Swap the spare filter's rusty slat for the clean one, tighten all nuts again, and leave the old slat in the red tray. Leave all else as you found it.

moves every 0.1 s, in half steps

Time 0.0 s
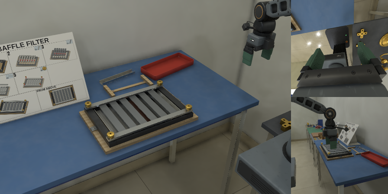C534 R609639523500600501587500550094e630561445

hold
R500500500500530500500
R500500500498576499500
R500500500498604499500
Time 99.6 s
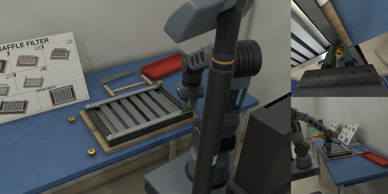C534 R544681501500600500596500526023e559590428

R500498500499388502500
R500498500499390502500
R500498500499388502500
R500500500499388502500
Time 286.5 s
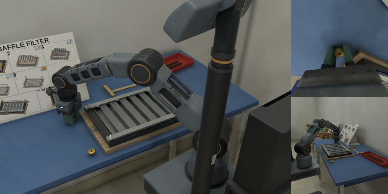C534 R426693495500600500537500593023e500616465

hold
hold
hold
R500480500
R500456500
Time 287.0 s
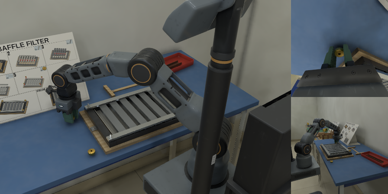C534 R426690495500600500537500593023e501616465

R500432500
R499418502500494500500
R507426506500464500500
R514446508498432499500
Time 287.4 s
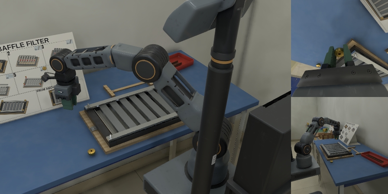C534 R427675496500600500519500598023e504612464

R518472511498416499500
R518490511500410500500
R520500512500406500500
R520500510500406500500
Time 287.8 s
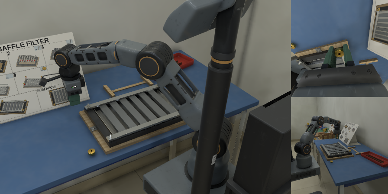C534 R431673498500600500452500588023e507610464

R520500512500406500500
R520500512500406500500
R520500512500406500500
R520498510500406500500
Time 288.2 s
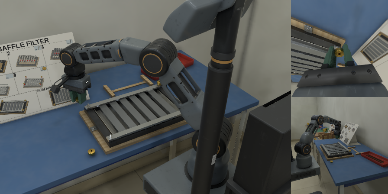C534 R435672501500600500406500535023e510607464

R520498510498406499500
R520500512498406499500
R520500512499406502500
R520500512499408502500
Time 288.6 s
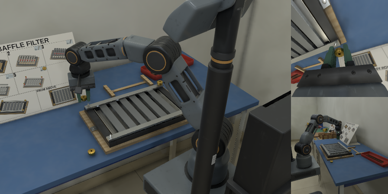C534 R439672503500600500406500466023e513605464

R516500509500418500500
R512502508500432500500
R509512505500456500500
R505524504500478500500
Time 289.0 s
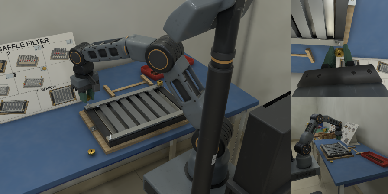C534 R442674504500600500429500430023e514604465

R502524501500492500500
R500518500
R500514500
R500512500
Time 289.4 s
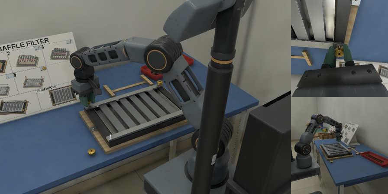C534 R442678504500600500430500428023e514605465

R502508501
R500502500
hold
hold
R500506500
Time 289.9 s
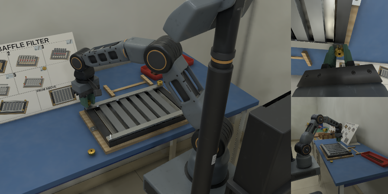C534 R442679504500600500430500428023e513605465

R500510500500506500500
R500508500500546500500
R500504500500590500500
R500504500500608500500
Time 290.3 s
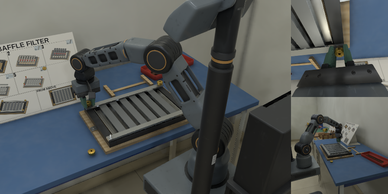C534 R442680505499600500410500456023e513605465

R500504500501612498500
R500504500501612498500
R500504500501612498500
R500504500501612498500
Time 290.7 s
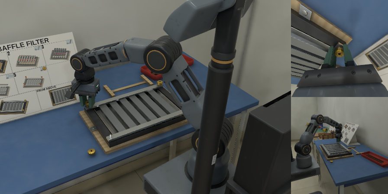C534 R442680505500600500407500537023e513606466

R500504500501614498500
R500504500501614498500
R500504500501612498500
R499504502501612498500
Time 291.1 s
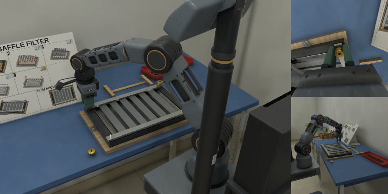C534 R442680505499600500466500594023e513605465

R499504502501614498500
R499504502501614498500
R499504502501612498500
R500504500501612498500
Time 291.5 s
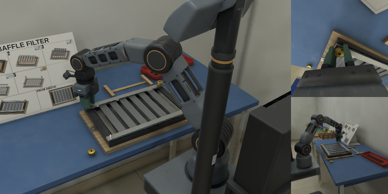C534 R442680504499600500548500588023e513606465

R500504500501614498500
R502504501501612498500
R502504501501612498500
R502504501501614498500
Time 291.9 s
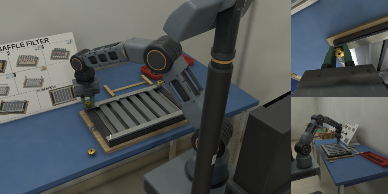C534 R442680504499600500594501533023e513605465

R502504501501614498500
R502504501501612498500
R502504501501612498500
R502504501501612498500
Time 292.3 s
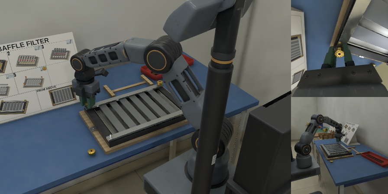C534 R442680504499600500581501442023e513605465

R502504501501612498500
R502504501501612498500
R502504501499606498500
R502502501499566498500
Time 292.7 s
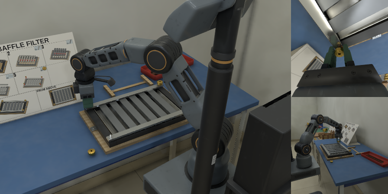C534 R442680505499600500513500401023e513605465

R502502501501524498500
hold
hold
R502504499499500498510
hold
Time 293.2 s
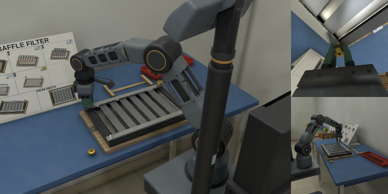C534 R442680505500600500502500400023e513606465

hold
hold
R500500500500500500500
hold
